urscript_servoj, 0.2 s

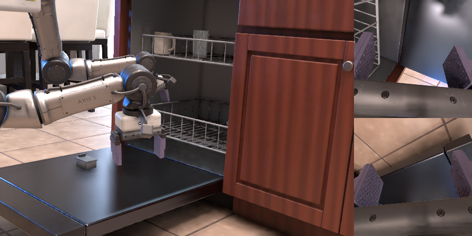R joints 11 13 -20 100 22 -102 83, 446 -171 406, 3 12 -99, -86 -51 -8, 94. L joints -4 23 23 95 16 -81 124, 390 552 397, 26 23 -94, -56 -76 -33, 94. Torso joints 15. Base. Camera 610 -1177 713, -8 98 -21, 99 9 6
servoj([0.1965, 0.2216, -0.3511, 1.7419, 0.3828, -1.7732, 1.4458]) # right
rq_move(0) # right
servoj([-0.0782, 0.4069, 0.4057, 1.6625, 0.2794, -1.4155, 2.1591]) # left
rq_move(0) # left
set_torso([0.015])
set_base([0.000, 0.000, 0.0000])

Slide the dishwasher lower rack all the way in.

halt
